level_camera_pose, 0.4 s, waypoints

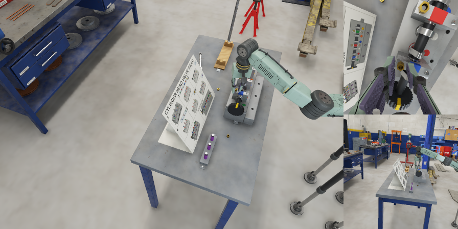R 309 926 861, 0 100 -1, 100 0 -4, 21. Base. Camera 1107, -2 80 60, 100 3 0
R577731465500600499600500496021 B500500500

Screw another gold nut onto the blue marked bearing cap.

R578731466500600500562501578021
